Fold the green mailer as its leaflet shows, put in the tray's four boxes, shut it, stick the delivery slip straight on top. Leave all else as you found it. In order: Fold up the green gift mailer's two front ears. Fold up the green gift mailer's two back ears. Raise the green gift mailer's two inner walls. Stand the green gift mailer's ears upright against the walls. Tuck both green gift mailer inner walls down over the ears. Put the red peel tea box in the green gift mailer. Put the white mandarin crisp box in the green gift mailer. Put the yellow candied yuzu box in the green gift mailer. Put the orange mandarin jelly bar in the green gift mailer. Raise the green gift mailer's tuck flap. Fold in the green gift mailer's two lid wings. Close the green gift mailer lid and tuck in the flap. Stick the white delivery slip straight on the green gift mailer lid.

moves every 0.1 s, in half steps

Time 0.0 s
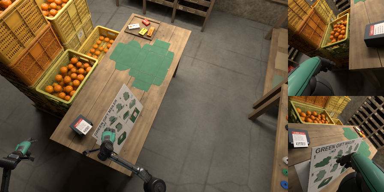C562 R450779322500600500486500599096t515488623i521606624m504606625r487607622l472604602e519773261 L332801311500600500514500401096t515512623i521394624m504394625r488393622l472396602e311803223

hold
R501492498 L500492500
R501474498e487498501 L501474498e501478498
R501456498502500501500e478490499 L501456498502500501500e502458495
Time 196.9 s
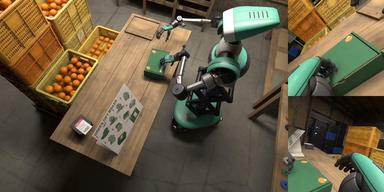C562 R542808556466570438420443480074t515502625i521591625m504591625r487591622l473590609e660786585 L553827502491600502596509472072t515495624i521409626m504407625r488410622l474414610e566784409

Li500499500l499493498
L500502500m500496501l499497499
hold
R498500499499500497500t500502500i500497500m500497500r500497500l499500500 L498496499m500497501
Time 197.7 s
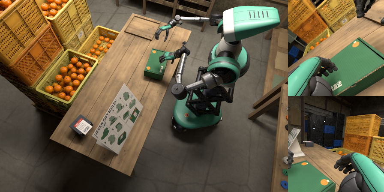C562 R539806554478571433410459487060t515510625i521585625m504586625r487586622l474585610e656783587 L550814499492600502596509472074t515497624i521410625m504406625r488409622l472408608e563779407

R481488485485508465500t500515499i500490500m500494500l499499499 L446446430500500500500m500505500e502462424
R480488482485508465500t500503500i500495500m500496500r500496500l499501499 L442448425502500501500t500495500i500505500m500505500r500505500l500504501e508458418
R480488482484506467500t500501500i500497500m500495500r500496500l499498499 L441452423502500501500m500505500e516456417
R480488486484506467500t500502500i500498500m500499500r500494500l500494500 L441450423501500503500t500496500i500505500m500505500r500505500l500504500
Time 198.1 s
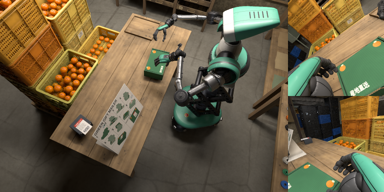C562 R535804550492566425402482495049t515516625i521579625m504581625r487580622l473583609e648779588 L537803483491600503596509472063t515492624i521415625m504412625r488415622l472413609e565770391

R481488485487508466500t501516497i500492499m500497499l500494500 L443450422503500503500t500496500m500505500
R481490485487508466500t500503500i500495500m500496500l500498500 L443452422t500496500i500505500m500505500r500505500l500504500
R479490484485508465500t499499500i500497500m500496500r500496500l500496500 L444452420503500503500t500496500m500505500l500503500
R479490484485508465500t499495501m500496501l500496500 L444452420504500506500t500496500i500505500m500505500r500505500l500505500
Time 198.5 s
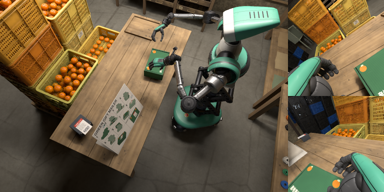C562 R532801546504558419400508500038t515522624i521573625m504577625r487575622l473577609e640776587 L525793466489599505595512472053t515487624i521420626m504418625r488420622l473418609e572761375

R481488485485506465500m500496500 L449452420506500507500t500496500m500505500
R481490485486506467500t500501500m500501500 L449452418505498509500m500501500r500505500l500505500
R481490483486508467500t501508499i500496500m500499500 L449450418504498511500t501486498i499508499m500504499l500503500
R481492483485508465500t500501500i500499500 L451450419505498513500t500497500i500504500m500505500r500504500l500503500
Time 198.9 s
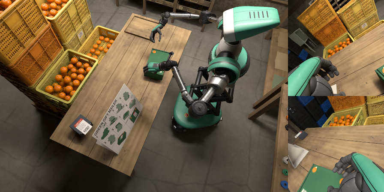C562 R528799543513547413406533503033t515525624i521571625m504575625r487573622l473575609e631774584 L514783449482598509594519473038t516478624i521427625m504423625r488425622l473423609e582752363

R481490485485508465500t500505499i500497500m500497500 L452450417505496518500t499498500l500502500
R482490485488506468500t500496500i500502500 L455452416504496520500t499500500i500501500m500500501
R489494491491504481500 L455450416504496520500t500491499i500505499m500501499
Rt500496501 L454450418504496521500t500499500i500501500m500501500
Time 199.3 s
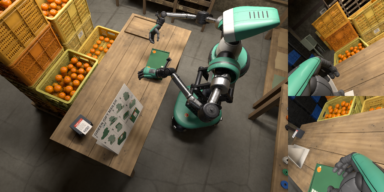C562 R525797540518536409414550503035t515523624i521572625m504573625r487573622l473575609e623772581 L504772432469594512591533476031t515475624i521430625m504426625r488427622l473425609e594744355

L454450418503494523500t500503501i500498501m500502500
R502498501 L456452418502494525500t500505501i500497501
L456452418502494525500e536482488
L458456424503494523500
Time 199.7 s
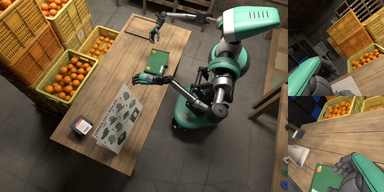C562 R525797540518536409413550503036t515521624i521572625m504573625r487573622l473575609e623772581 L493762415452587511585549481036t515479624i521428626m504427625r488427622l473425609e603738352

L471472452502494516500
hold
hold
L501500503
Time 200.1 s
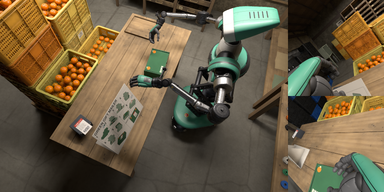C562 R525797540518536409413550503036t515521624i521572625m504573625r487573622l473575609e623772581 L491759411448585511583553483036t515479625i521428626m504427625r488427622l473425609e605737351

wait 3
R501498498
hold
hold
R502500501
hold
B500501500
B499504498
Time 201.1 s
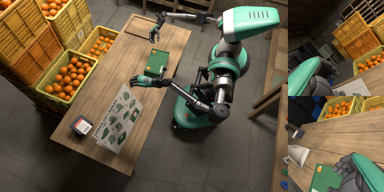C562 R525797540518536409413550503036t515521624i521572625m504573625r487573622l473575609e624772581 L491759411448585511583553483036t515479625i521428626m504427625r488427622l473425609e605737351

B499509496
B499514495
B498519493
B497524491
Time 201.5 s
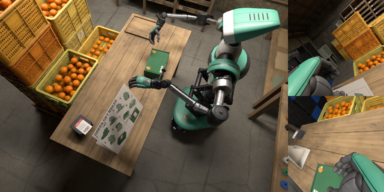C562 R525797537516536408413550504036t515521624i521572625m504573625r487573622l473575609e624772576 L489759408448585511583553481036t515479625i521428626m504427625r488427622l473425609e602737346

B497529489
B497533488
B497537487
B496540485
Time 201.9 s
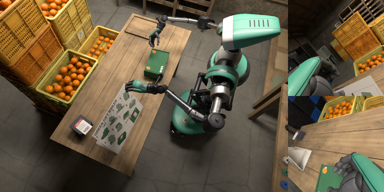C562 R524797528513536408414550507036t515521624i521572625m504573625r487573622l473575609e624772564 L483759401449585513582553478036t515479625i521428626m504427625r488427622l473425609e594737335

L499500497 B496544484
B496547483
B495550482
B495553480
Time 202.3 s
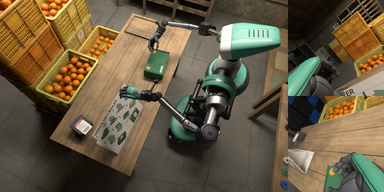C562 R522797515509536407414550511036t515521624i521572625m504573625r487573622l473575609e624772546 L475759390449585516581553474036t515479625i521428626m504427625r488427622l473425609e583737319

B495555479
B495557479
R498500499 B495558479
B495559478
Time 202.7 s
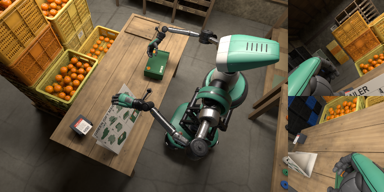C562 R519797500503536407415550517036t515521624i521572625m504573625r487573622l473575609e623772524 L464759378450585519579553469036t515479625i521428626m504427625r488427622l473425609e567737300

B495559478
B495559478
B495559478
B494559478
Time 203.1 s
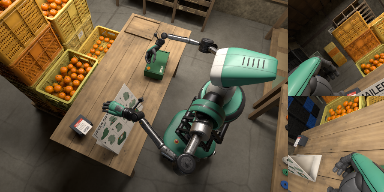C562 R515797484497536407416550522036t515521624i521572625m504573625r487573622l473575609e620772502 L452759366452585522577553464036t515479625i521428626m504427625r488427622l473425609e550737282

B494558479
B495556480
B496554480
B496552481
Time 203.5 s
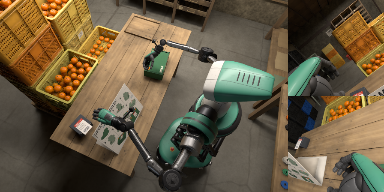C562 R510796469491536407418550527036t515521624i521572625m504573625r487573622l473575609e616772480 L440759355453585525575553460036t515479625i521428626m504427625r488427622l473425609e533737265

B495549482
B495546483
B496542484
B497539485
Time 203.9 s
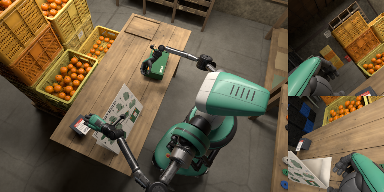C562 R505796457486536408419550532036t515521624i521572625m504573625r487573622l473575609e611772463 L429759346455585528572553456036t515479625i521428626m504427625r488427622l473425609e517737252

B497535487
B497531489
B497526491
B498522492
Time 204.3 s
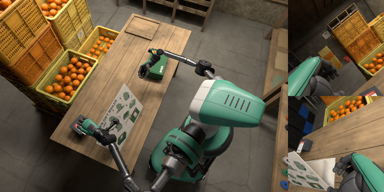C562 R501797449483536408420550534036t515521624i521572625m504573625r487573622l473575609e608772451 L422760341456585529571553454036t515479625i521428626m504427625r488427622l473425609e507737244

B498517493
B499512495
B499507497
hold
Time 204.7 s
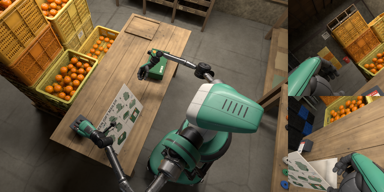C562 R500797446482536409421550536036t515521624i521572625m504573625r487573622l473575609e606772446 L419760339456585530570553453036t515479625i521428626m504427625r488427622l473425609e502737241

hold
hold
hold
hold
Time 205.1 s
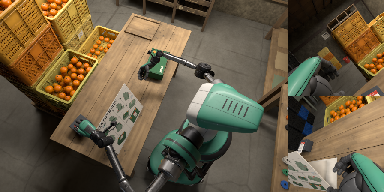C562 R500797446482536409421550536036t515521624i521572625m504573625r487573622l473575609e606772446 L419759340456585530570553452036t515479625i521428626m504427625r488427622l473425609e502737241

R477520474
R456540452
R446552440500502500500
R447548443t500501500r500499500l500499500
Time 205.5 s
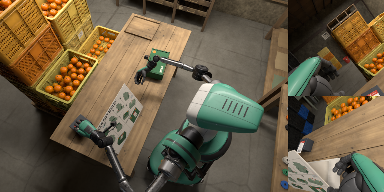C562 R492803438482536409421550536036t515521624i521572625m504573625r487573622l473575609e601775443 L419759339456585530570553452036t515479625i521428626m504427625r488427622l473425609e502737241

R452538441i500499500m500499500
R458526437t500503500i500498500m500498500r500497500l500498500
R464512438t500503499i500499500m500499500r500497500l500497500
R471502438t500509498i500496499m500498499r500495500l500495500e484500493
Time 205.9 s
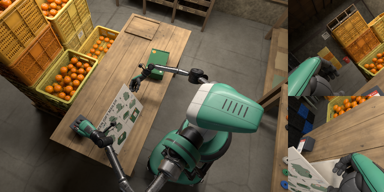C562 R484810427481536409421550536033t515523624i521571625m504572625r487571622l473574609e595779439 L419759340456585530570553452036t515479625i521428626m504427625r488427622l473425609e502737241

R474498442t500504500i500496500m500496500
R476498447r500495500l500495500
R481498459t500501501i500497501m500496501r500495500l500495500
R489500475t500503500i500496500m500496500r500495500l500495500
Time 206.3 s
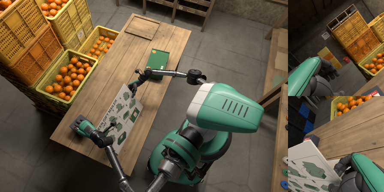C562 R478810414481536409421550536024t515528624i521567625m504567625r487565622l473567609e592779437 L419759339456585530570553452036t515479625i521428626m504427625r488427622l473425609e502737241

R496500489t500504500i500495500m500495500r500495500l500495500
Rt500504500i500495500m500495500r500495500l500495500
Rt500503500i500495500m500495500r500495500l500495500
Rt500504500i500495500m500495500r500495500l500495500
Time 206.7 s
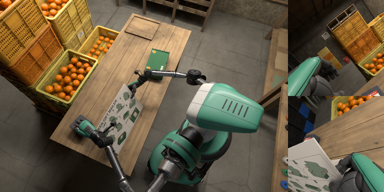C562 R477810413481537409421550536013t515533624i521561625m504561625r487559622l473560609e591779437 L419759340456585530570553452036t515479625i521428626m504427625r488427622l473425609e502737241

R500498500t500504500i500495500m500495500r500495500l500495500
Rt499504500i500495500m500495500r500495500l500495500
Rt499499500i500494500m500495500r500495500l500496500
Ri500494500m500495500l500497500
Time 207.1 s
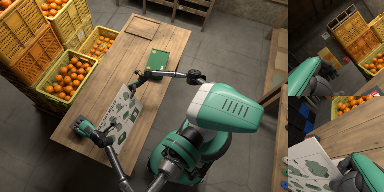C562 R477810413481537409421550536004t515536625i521554626m504555625r487553622l473554609e591779437 L419759339456585530570553452036t515479625i521428626m504427625r488427622l473425609e502737241

Rt500502500i500498500m499500500
Rt501511497i499496498m500499499
Rt502519494i499492496m500496498r500498500l500499500
Rt502522492i499491496m500495498r500496499l500497500
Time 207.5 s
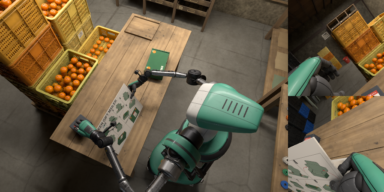C562 R477810413481537409421550536000t515537624i521550625m504552625r487551622l473553609e591779437 L419759340456585530570553452036t515479625i521428626m504427625r488427622l473425609e502737241

R503500503i500491495m500496498r501495498
R513500525t502522492r501495498l500497500
R523500550i499490495
R528500563t502521492
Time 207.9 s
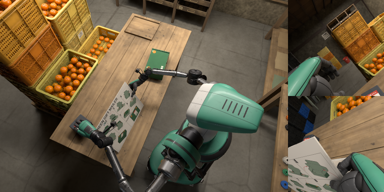C562 R480810418481537409421550536000t515538624i522551625m504551624r487551622l472550610e593779438 L419759339456585530570553452036t515479625i521428626m504427625r488427622l473425609e502737241

R529500566
R529502566
R529502566m501496498r502494497l501498499
R531502562501500498500
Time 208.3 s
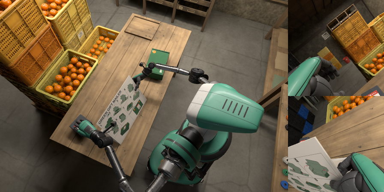C562 R486809431481536409421549536000t515538624i521551625m504551624r487550622l472550610e596778440 L419759339456585530570553452036t515479625i521428626m504427625r488427622l473425609e502737241

R530502564
R529502566
R529502566r500495498
R528502563e498480510
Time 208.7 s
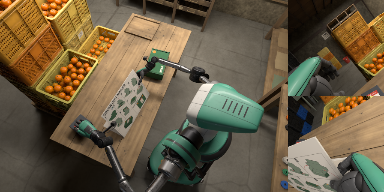C562 R492809445481536409421549536000t515538624i521551625m505551624r488550622l473550609e597776441 L419759339456585530570553452036t515479625i521428626m504427625r488427622l473425609e502737241

R526502558
R518502539
R507502514
Ri499490496m500497499r502494497
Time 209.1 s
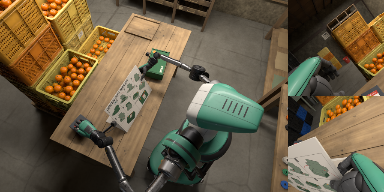C562 R496809453481536409421549536000t515538624i521551625m505551624r487550622l473550609e596774442 L419759339456585530570553452036t515479625i521428626m504427625r488427622l473425609e502737241

hold
L500506500
L502542501
L504582502
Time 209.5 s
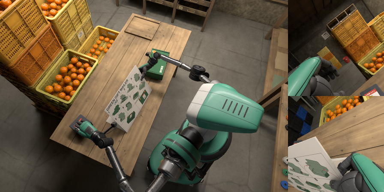C562 R496809453481536409421549536000t515538624i521551625m505551625r488550622l473550609e596774442 L419765339456585530570553452036t515479625i521428626m504427625r488427622l473425609e502737241

L504602500
L503602499
L503600499
L504600500498502499500
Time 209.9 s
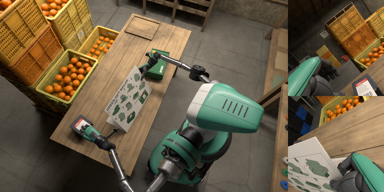C562 R496809453481536409421549536000t515538624i521551625m505551624r488550622l473550609e597774442 L420786339456584530570553453036t515479625i521428626m504427625r488427622l473425609e501739242

L504598500
L504598500
L503600499
L503594499
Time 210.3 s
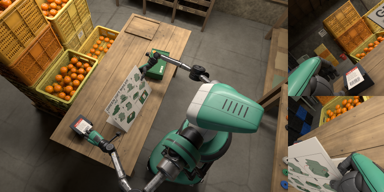C562 R496809453481536409421549536000t515538624i521551625m505551624r488550622l473550609e597774442 L420807339456585530570553452036t515479625i521428626m504427625r488427622l473425609e497744245

Rt500520492l502498499 L502558501
L502520501
L500500500
hold
Rl501499499
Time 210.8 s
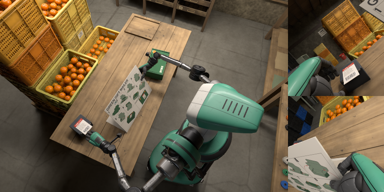C562 R496809453481536409421549536000t515538624i521551625m505551624r488550622l473550609e596774442 L420812339456584530570553452036t515479625i521428626m504427625r488427622l473425609e496747246

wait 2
Ri499491496l500501500
L498498499
hold
R500502500 L500498500501500498500
hold
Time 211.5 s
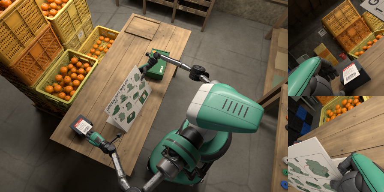C562 R496809453481536409421549536000t515538624i520551625m505551625r488550622l473551609e597774442 L420812339456585530570553452036t515479625i521428626m504427625r488427622l473425609e496747246

L496510505504500506500
L491528511510498518500
L491540516515498524500t500499500i500501500m500501500l500501500
L489542519518500528500
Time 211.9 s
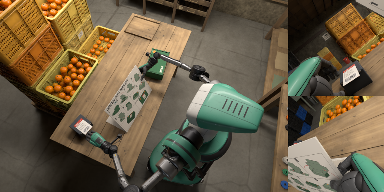C562 R496809453481536409421549536000t515538624i520551625m505551625r488550622l473551609e597774442 L418816341448577535564563457036t515479625i521428626m504428625r488427622l473425609e493751249

L489542519520500529500r500501500
L489542519520500529500
L486542520518500528500t500499500m500501500r500501500l500501500
L484538521516500527500
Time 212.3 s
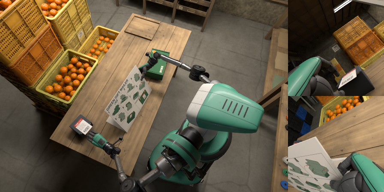C562 R496809453481537409421549536000t515538624i520551625m505551625r488550622l473551609e597774442 L415824346433559545549581467034t515478625i521429626m504428625r488428622l473426609e489762258

L479530523514500522500t500498500i500503500r500502500l500503500
L471520524509500513500t500494499i500505499m500501500e487536549
L466514526504498506500t500495500i500505500m500505500r500505500l500504500
L464508526501498503500t500499500i500502500m500501500l500504500
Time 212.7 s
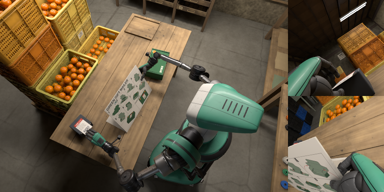C562 R496809453481536409421549536000t515538624i520551625m505551625r488550622l473551609e597774443 L409829351427548550540588473026t515473624i521433625m504431625r488431622l473429609e487771268

L469506521501500503500t500496499i500504499m500502499r500507500l500506500
L476504513t500497500i500505500m500504500r500504500l500504500
L488502508i500505500r500506500l500505500
Lt500498500i500504500m500504500r500506500l500505500
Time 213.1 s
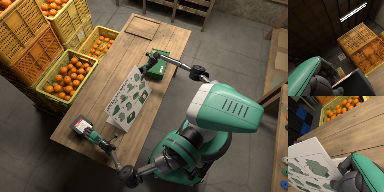C562 R496809453481536409421549536000t515538624i520551625m505551625r488550622l473551609e597774443 L404830354427547550538588474019t516470624i521438625m504435625r488437622l473435609e486774273

L499500502t499497500i500505500m500505500r500506500l500505500
Lt499496500i500505500m500505500r500506500l500505500
Li500505500m500505500r500506500l500505500
Lt500496500i500505500m500505500r500506500l500505500
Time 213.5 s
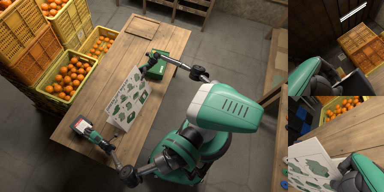C562 R496809453481536409421549536000t515538624i520551625m505551625r488550622l473551609e597774443 L404830354427547550539588474009t515467624i521444625m504441625r488445622l473442609e486774273

Lt500496500i500505500m500505500l500505500
Ri500492497m500496498 Lt500496500i500501500m500505500r500501499l500504500
Lt500496500m500505500
Lt500496500m500504500
